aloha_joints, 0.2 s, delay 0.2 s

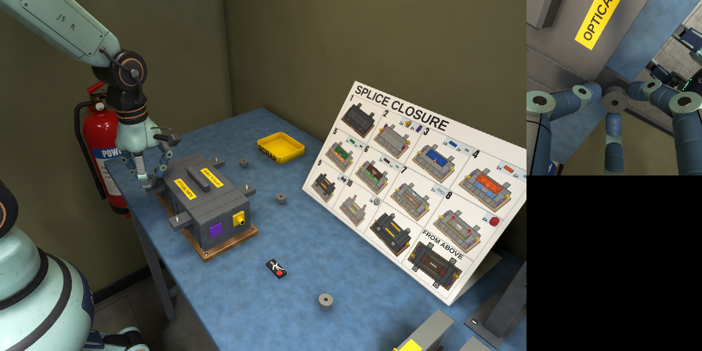R joints -14 -5 138 -3 38 -168, 267 66 114, 0 0 -100, -100 -6 0, 30, tips 0 -23 146, 20 11 147, -21 11 147. Torso joints 259. Base. Camera 121 -600 581, 46 66 -60, 81 -59 -2
[-0.236, -0.082, 2.411, -0.058, 0.671, -2.927, 0.21, 0.000, -0.023, 0.146, 0.020, 0.011, 0.147, -0.021, 0.011, 0.147, 0.259, 0.000, 0.000, 0.000]

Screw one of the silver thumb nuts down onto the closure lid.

[-0.235, -0.078, 2.413, -0.058, 0.663, -2.931, 0.14, 0.000, -0.019, 0.147, 0.015, 0.008, 0.147, -0.016, 0.008, 0.147, 0.259, 0.000, 0.000, 0.000]
